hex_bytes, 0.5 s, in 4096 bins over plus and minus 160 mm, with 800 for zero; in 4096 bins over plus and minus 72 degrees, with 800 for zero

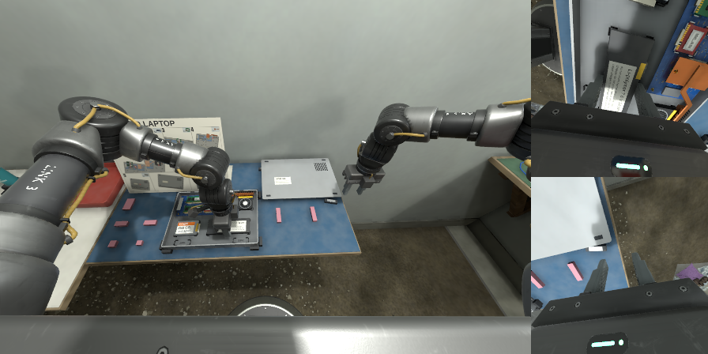R 319 553 393, 0 100 0, 100 0 4, 43. L -132 616 289, 0 100 -1, -4 1 100, 55. Base. Head 0 50. Camera 642, 0 77 64, 100 0 0

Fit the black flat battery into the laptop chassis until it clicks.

8008008008008008009B47F77FB87580080080099D800800800800800
